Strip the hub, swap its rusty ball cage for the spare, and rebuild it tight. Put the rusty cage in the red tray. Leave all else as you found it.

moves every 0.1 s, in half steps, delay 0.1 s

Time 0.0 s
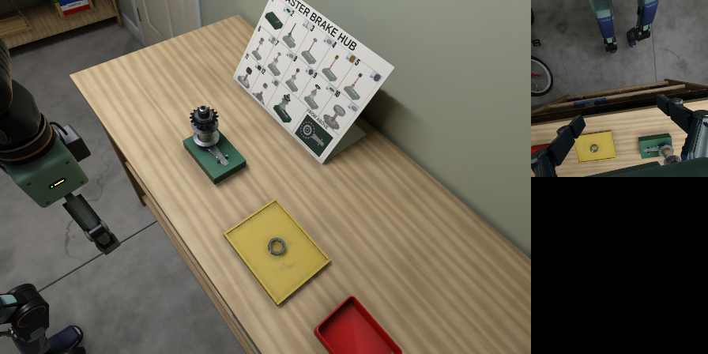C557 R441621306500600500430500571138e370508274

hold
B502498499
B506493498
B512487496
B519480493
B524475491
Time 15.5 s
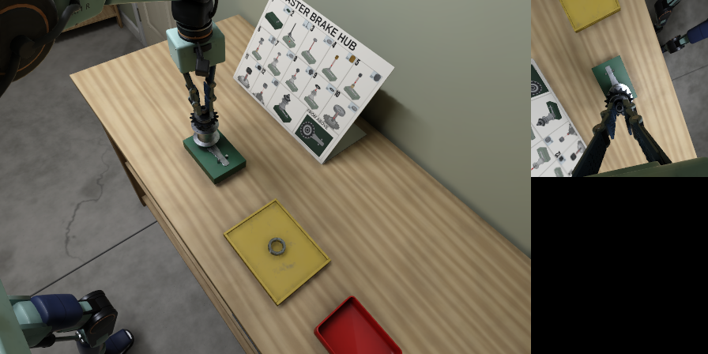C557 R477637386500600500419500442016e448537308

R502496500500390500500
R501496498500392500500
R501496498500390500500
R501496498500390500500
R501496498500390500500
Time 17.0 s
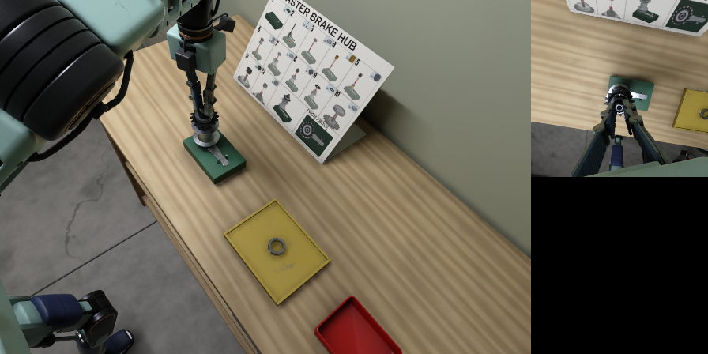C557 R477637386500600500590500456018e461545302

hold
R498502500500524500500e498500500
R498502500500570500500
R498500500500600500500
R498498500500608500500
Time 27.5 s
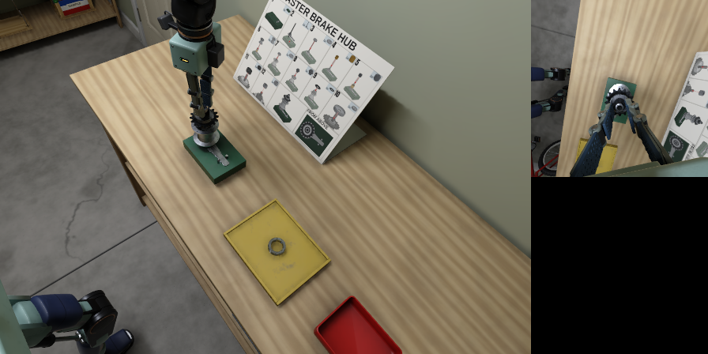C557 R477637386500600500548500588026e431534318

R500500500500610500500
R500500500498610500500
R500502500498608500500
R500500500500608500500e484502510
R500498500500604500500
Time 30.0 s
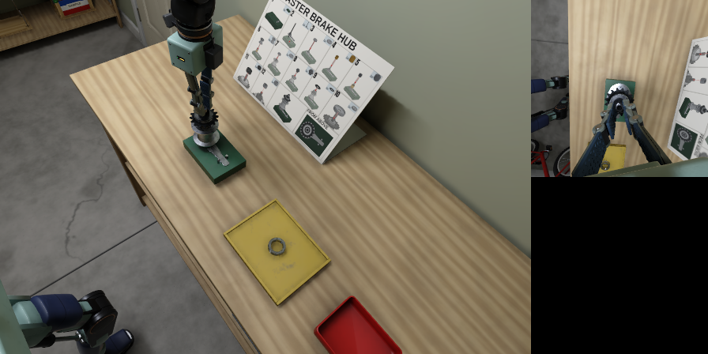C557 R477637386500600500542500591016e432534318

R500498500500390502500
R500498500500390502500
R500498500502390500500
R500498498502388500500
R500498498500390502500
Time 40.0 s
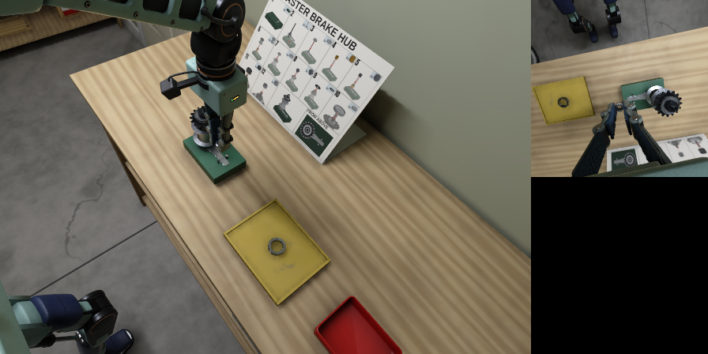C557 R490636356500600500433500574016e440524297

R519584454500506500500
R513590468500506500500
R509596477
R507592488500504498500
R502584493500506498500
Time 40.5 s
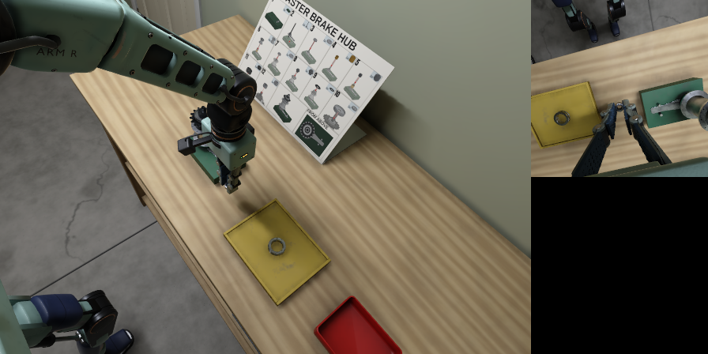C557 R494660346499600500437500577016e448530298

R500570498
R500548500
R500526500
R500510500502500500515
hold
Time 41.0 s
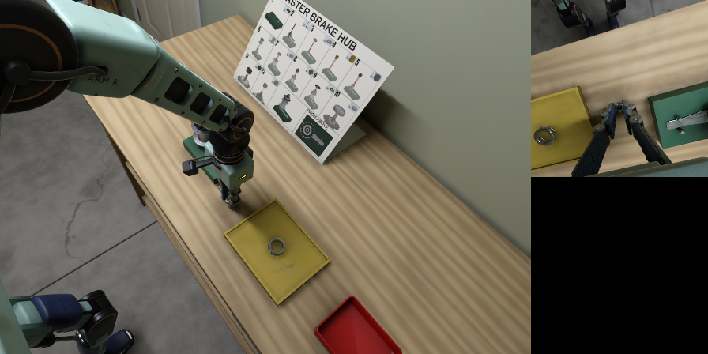C557 R494674346500600500438500579016e454538303

R500500500
hold
hold
hold
R500488500
R500470500498500500513
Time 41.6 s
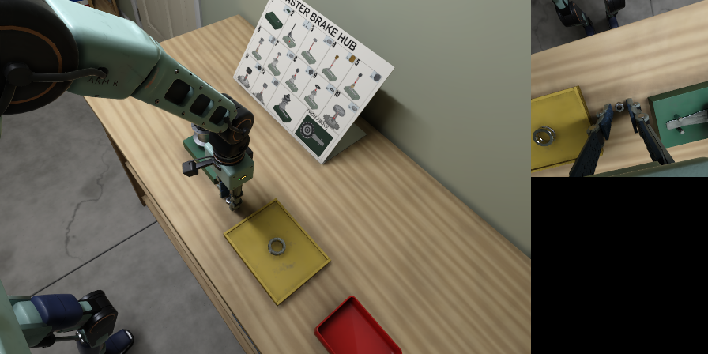C557 R494674346500600500439500579031e454538303

R499442502500506500500e482470480
R497418505500510500500
R496404509500512500500
R490402519500514500500
R487406530499514502500
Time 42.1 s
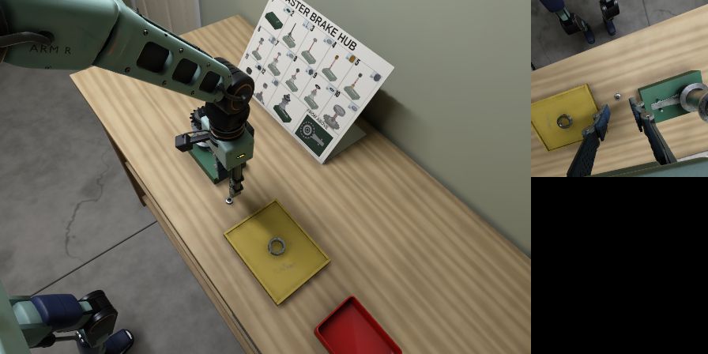C557 R493654347500600501445500583044e448529298

R484412541499514502500
R477424555498514500500
R472434569500514500500
R468452578500514500500
R466468585500514500500
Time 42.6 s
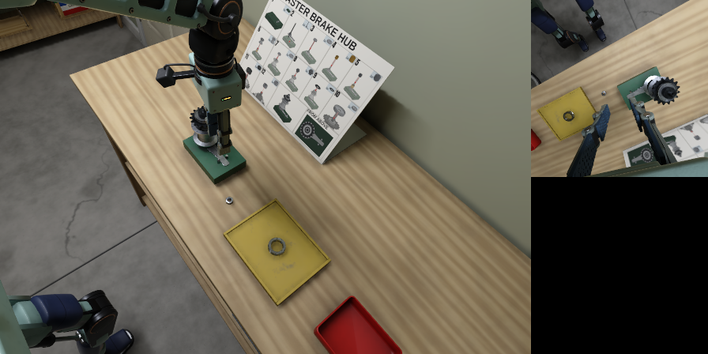C557 R487632362500600500457500590044e438524299

R463484592500512500500
R463496590500512502500
R469512574500512502500
R478526551500510500500
R488538528
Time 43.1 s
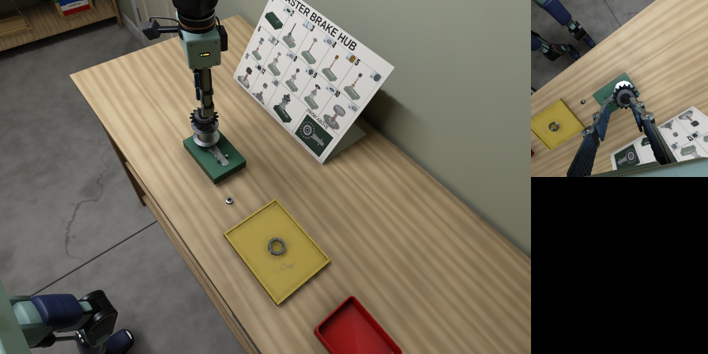C557 R478631384500600499468501595044e436531311

R496540509
R502532500
R500520500
R500510500
hold
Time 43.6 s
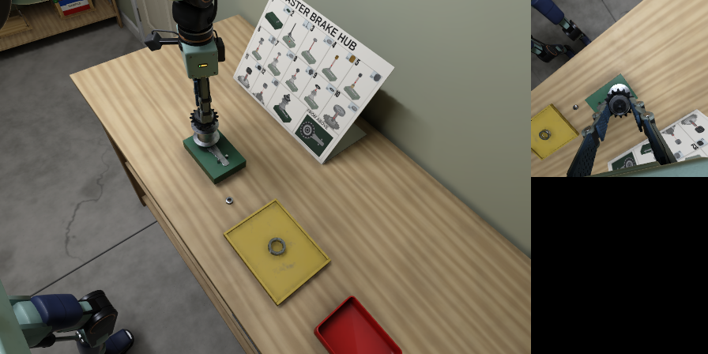C557 R477639386500600499469500595044e437535316

hold
hold
R500500500500500500460
R500500500500500500460
R500500500500500500460
R500500500500500500463
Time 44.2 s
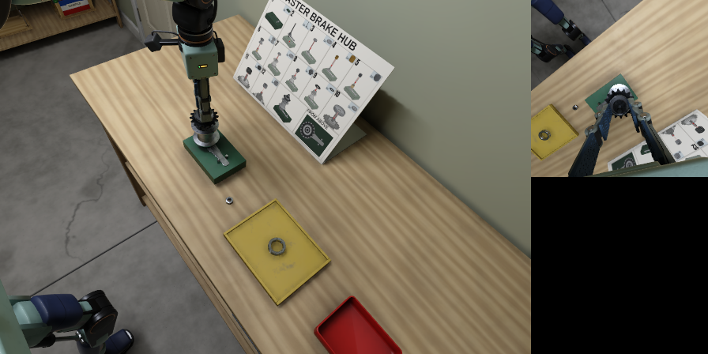C557 R477639386500600500469500595030e437535316

hold
hold
R500500500500492500500
R500500500500456500500
R500500500502418500500
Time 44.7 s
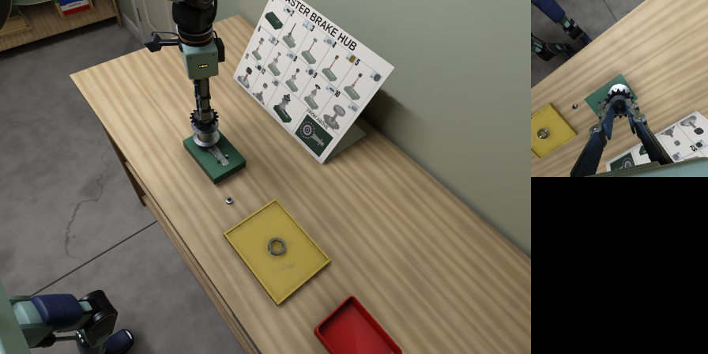C557 R477639386500600500463500593025e437535316

R502500500502400500500
R502500500500396500500
R502500500500396500500
R502500500500396500500
R502500500500396500500
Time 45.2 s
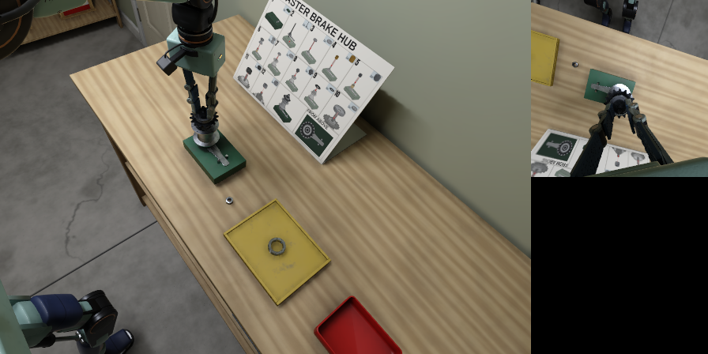C557 R477639386500600500403500524025e442536312

R502498500500398500500
R502498500502400500500e529508482
R502498500502398500500
R502498500500398500500
R502498500500396500500
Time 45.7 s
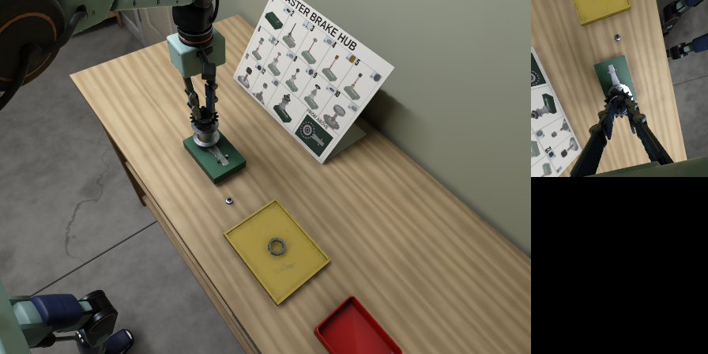C557 R477639386500600500426500432025e449538308

R501498498502398500500
R501498498502396500500
R502498500500398500500
R502498500500398500500
R501498498502398500500
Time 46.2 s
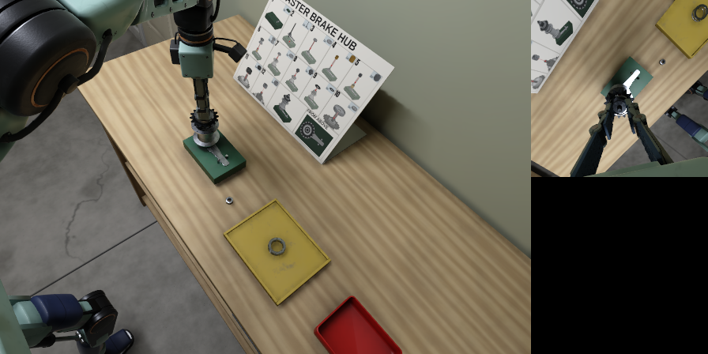C557 R477639386500600500515500401025e455541305

R501498498502396500500
R501498498500398500500
R501498498500404500500
R501498498500440500500
hold
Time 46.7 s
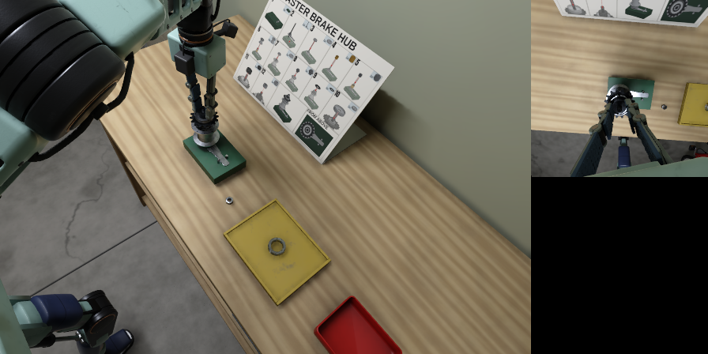C557 R477639386500600500588500452025e461545303

R501498498500498500500
hold
R501498498500502500512
Re505502497
hold
R498502500500500500500
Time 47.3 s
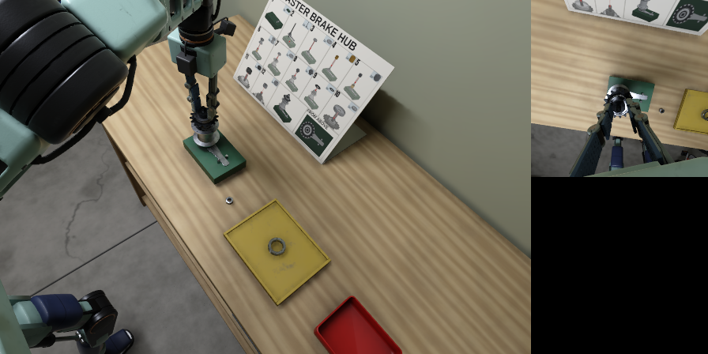C557 R477639386500600500589500455034e462546302

R499502502500508500500
R498500500500546500500
R498500500500588500500
R498500500500606500500
R500500500500608500500
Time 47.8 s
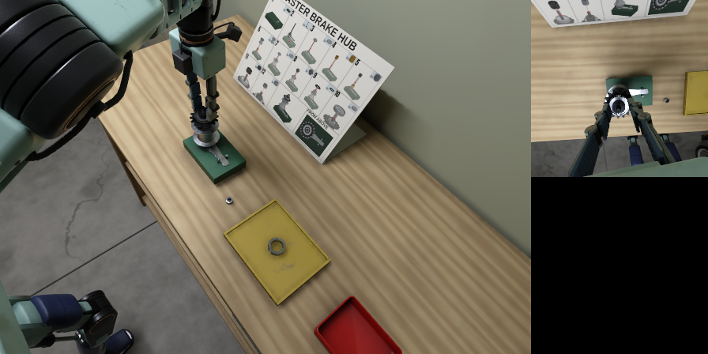C557 R477639386500600500569500427037e460544303

R500500500500612500500
R500500500500612500500
R500500500498610500500
R500500500498610500500
R500500500500610500500
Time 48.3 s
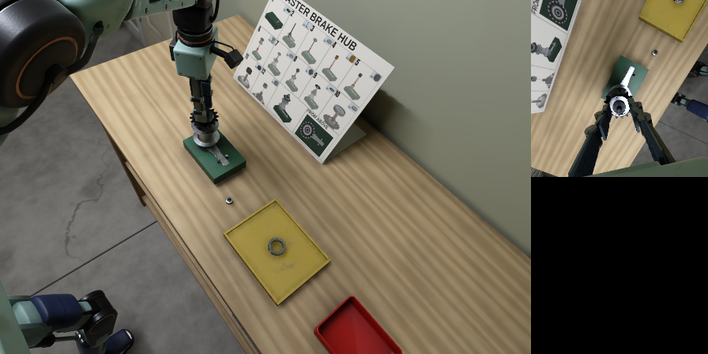C557 R477639386500600500472500404037e453539306

R498500500500610500500
R500498500500610500500e482494509
R500500500500610500500
R500500500500610500500
R500500500500608500500
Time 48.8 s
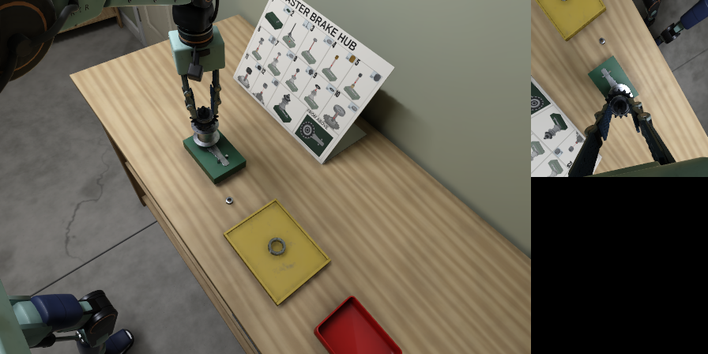C557 R477639386500600500403500477037e447537310

R500500500500610502500
R500500500500610502500
R498500500498610500500
R498500500498610500500
R500500500500610500500
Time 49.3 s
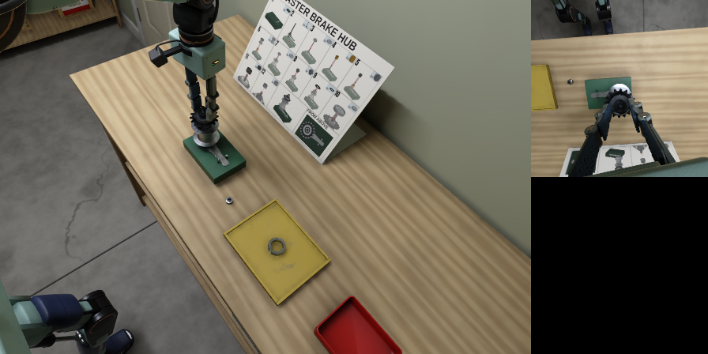C557 R477639386500600500431500572037e440535314

R500500500500610500500
R500500500500608500500
R500502500498606500500
R500502500498610500500
R500500500500610500500
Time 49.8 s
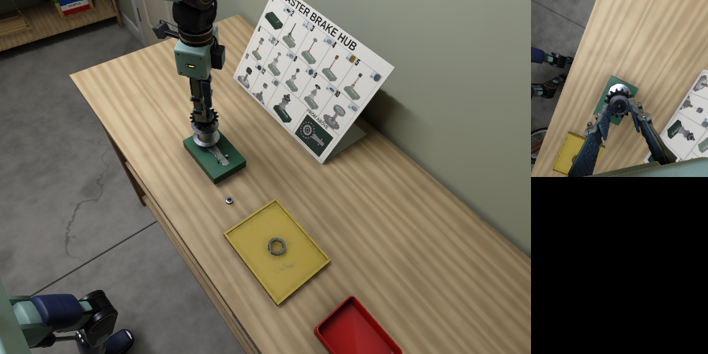C557 R477639386500600500528500596037e433535318

R500500500500612500500
R500500500500610500500
R500502500498610500500
R500500500498610500500
R500500500498610500500
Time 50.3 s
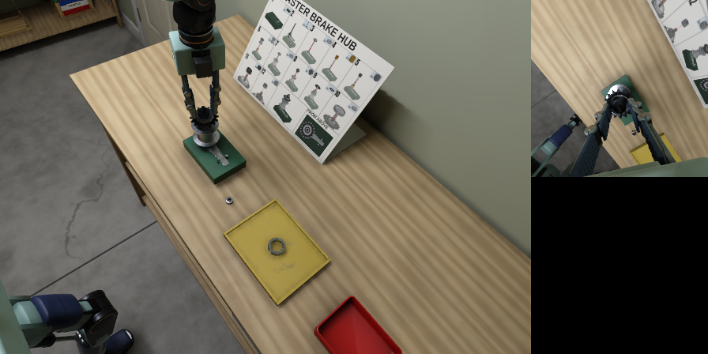C557 R477639386500600500597500524037e427536322

R498500500500602500500
R500500500500562500500
R500500500
R502500500500502500500
R500500500500500500463
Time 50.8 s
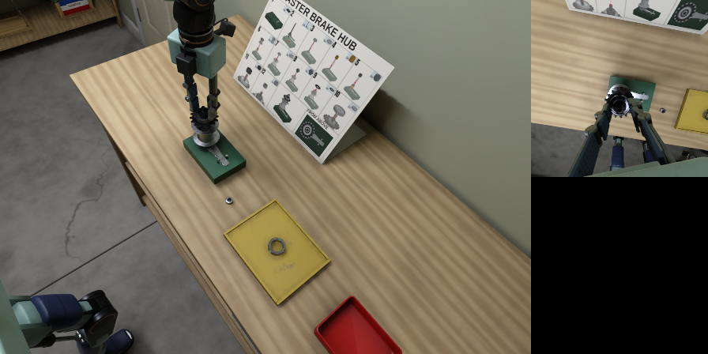C557 R477639386500600500589501455037e423537325

hold
hold
hold
hold
hold
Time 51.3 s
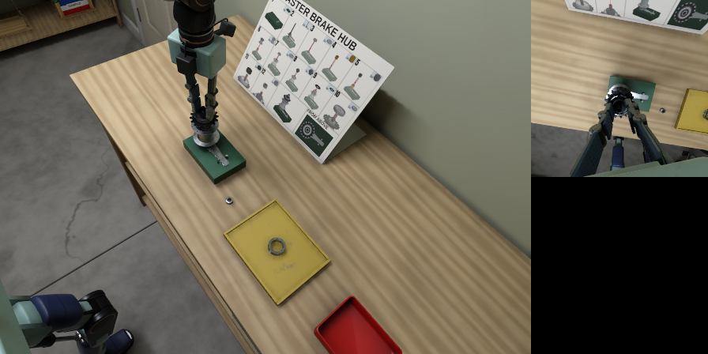C557 R477639386500600500589501455025e423537325

R500500500500492500500
R500500500500454500500
R500500500500412498500
R500500500502394500500
R500500500502392500500
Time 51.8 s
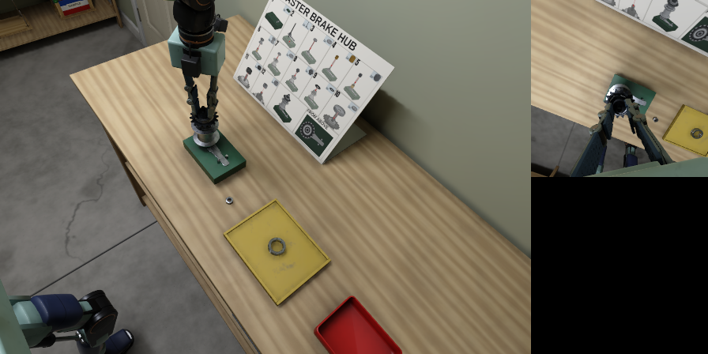C557 R477639386500600500599500489025e425536323

R500500500502390500500
R500500500502392500500e528494481
R500500500502392500500
R500500500502390500500
R502500500500392500500
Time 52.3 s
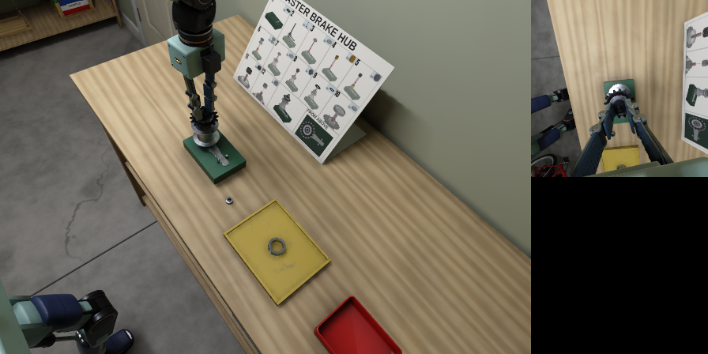C557 R477639386500600500560500580025e431535319

R502500500500392500500
R502498500502390500500
R500498500502390500500
R502498500500392502500
R502498500500390502500
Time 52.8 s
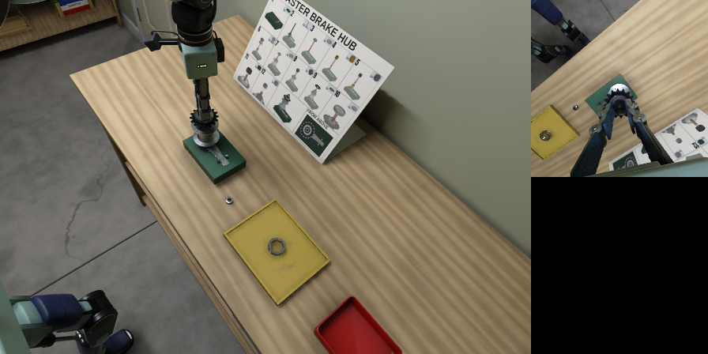C557 R477639386501600500461500592025e437535315

R501498498502388500500
R501498498502392500500
R502498500500392500500
R502498500500390500500
R501498498500390500500
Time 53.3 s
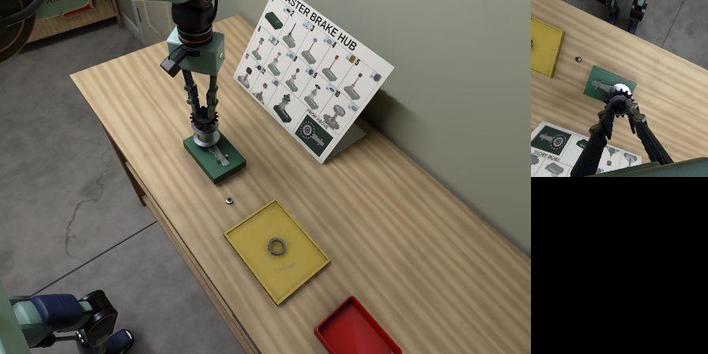C557 R477639386500600500401500512025e444536311

R501498498500390500500e531510482
R501498498500388500500
R501498498500392500500
R501498498500392500500
R503498497500390500500
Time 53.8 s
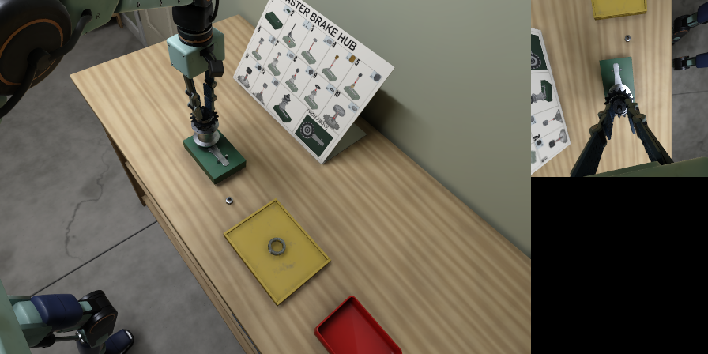C557 R477639386500600500440500420025e451539307

R504498499500388500500
R503498497502390500500
R503498497502390500500
R501498498500390500500
R504498499500390500500
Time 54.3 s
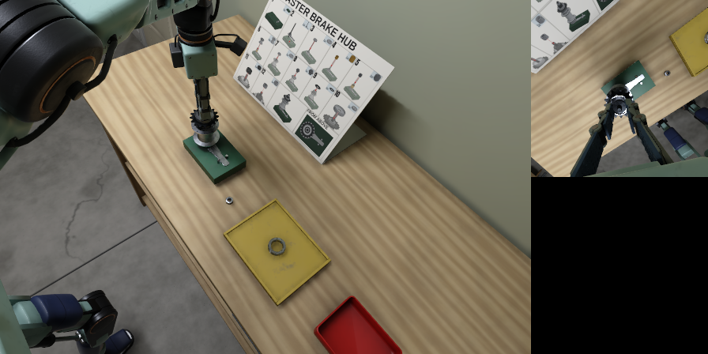C557 R477639386500600500539500408025e457542304

R503498497500398500500
R501498498500438500500
hold
R501498498500498500500
hold
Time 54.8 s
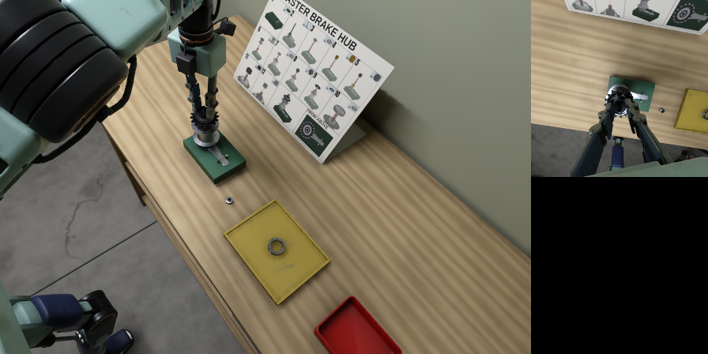C557 R477639386499600500589500455025e461546303

R501498498500500500512
hold
hold
hold
R498502500500508500500
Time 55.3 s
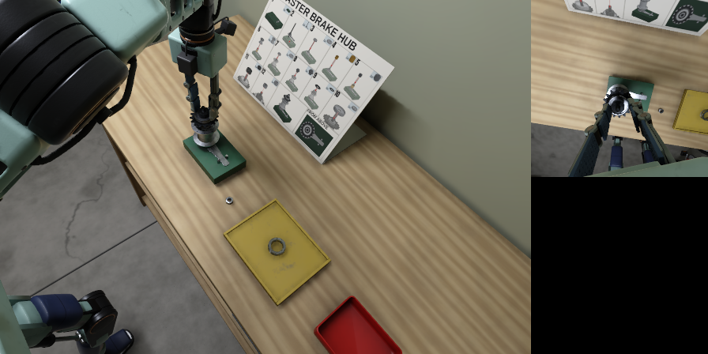C557 R477639386500600500590500456037e461546302

R498500500500548500500e494496501
R498500500500588500500
R500500500500606500500
R500500500500610500500
R498500500500610500500
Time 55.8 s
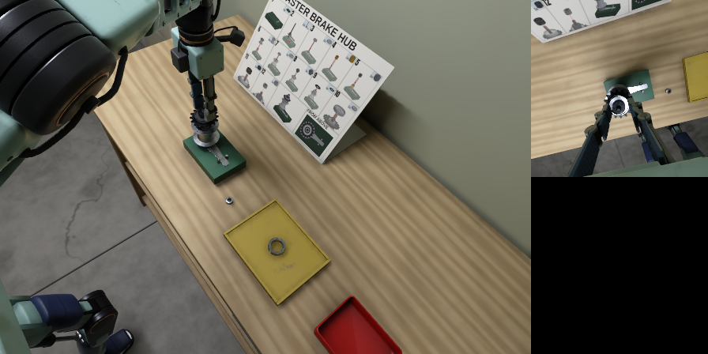C557 R477639386500600500553500415037e458543303

R500500500498608500500
R500500500498610500500
R500500500500610500500
R500500500500608500500
R500500500500610500500
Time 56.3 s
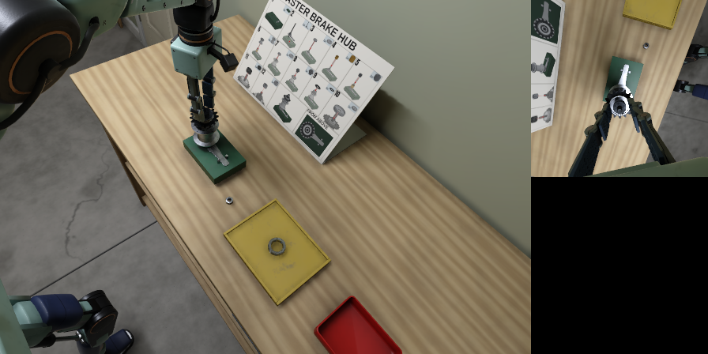C557 R477639386500600500453500412037e451539307

R498500500500608500500
R498500500500608500500
R500498500500608500500e482492511
R500500500498610500500
R500502500498610500500
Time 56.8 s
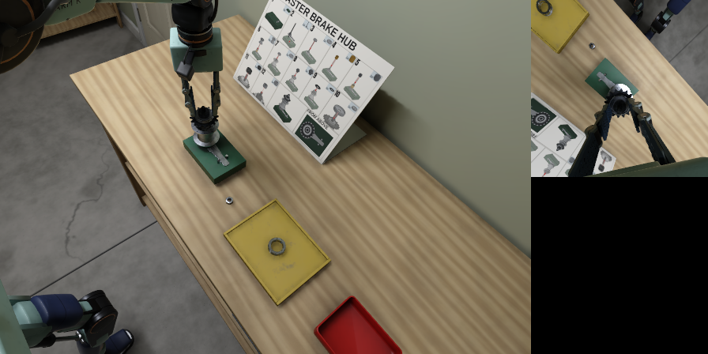C557 R477639386500600500400500497037e445536310

R500500500500608500500
R500498500500608500500
R500500500500610500500
R500500500500608500500
R500500500500610500500
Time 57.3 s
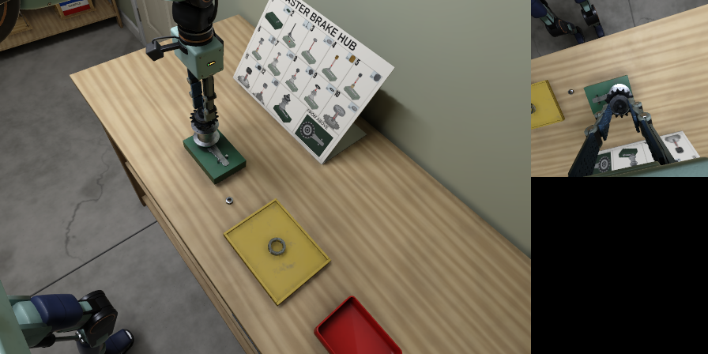C557 R477639386500600500447500585037e438535314

R500500500500610500500
R500502500500612500500
R500500500500610500500
R500500500500610500500
R500500500498610500500
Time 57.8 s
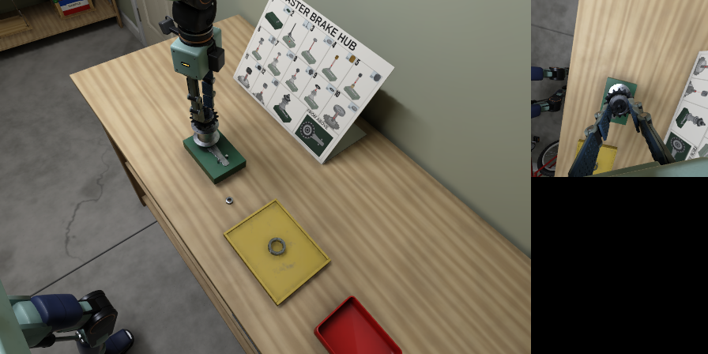C557 R477639386500600500547500588037e432534318

R498502500499608502500
R498502500500610500500
R500500500500610500500
R500500500498610500500
R500500500498602500500
